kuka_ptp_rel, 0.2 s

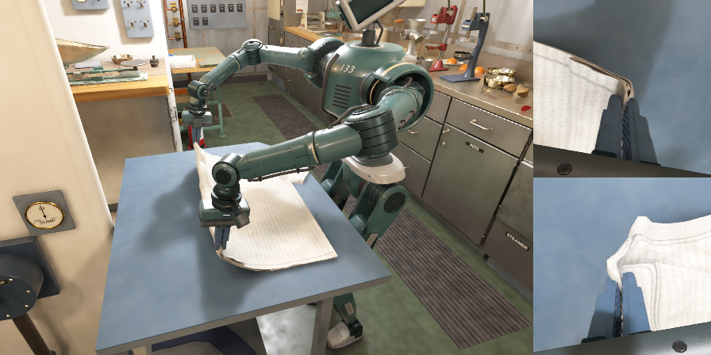R joints 95 47 -114 82 -88 63 -55, 554 -306 929, 15 1 -99, -99 0 -15, 4. L joints 99 46 -121 81 -85 59 -56, 558 313 930, 17 0 -99, 99 0 17, 4. Torso joints 445. Base. Camera 619 921 1490, -24 -82 -52, -96 28 0

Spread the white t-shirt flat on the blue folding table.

R: PTP_REL {A1 -1.88, A2 -2.53, A3 0.33, A4 -4.52, A5 0.73, A6 -0.75, A7 -1.89}
R: GRIP(6.1)
L: PTP_REL {A1 -2.35, A2 -2.31, A3 0.81, A4 -4.86, A5 1.55, A6 -0.49, A7 -2.61}
L: GRIP(0.0)
